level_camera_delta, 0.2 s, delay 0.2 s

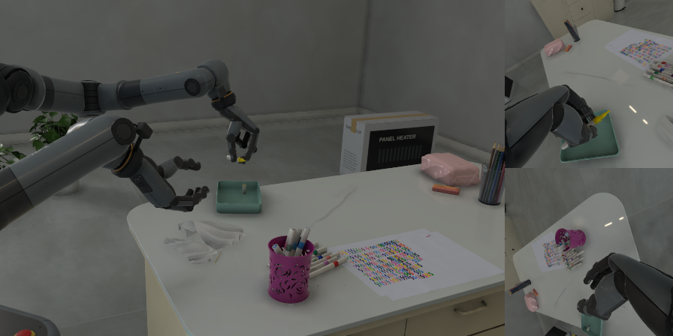R -97 354 948, 66 7 75, 24 93 -30, 31, tips 17 23 124, 26 70 125, 6 71 125, -15 70 121. L -21 414 1278, -14 95 -27, -92 -23 -31, 5, tips 17 -34 123, 24 -56 124, 6 -56 124, -14 -43 56. Camera 557, 1 33 95, 100 -3 0

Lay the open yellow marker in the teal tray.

R500500500500500500501t500500500i500500500m500500500r500500500 L496554526524519484495t501487497i500506498m500507498r500500500
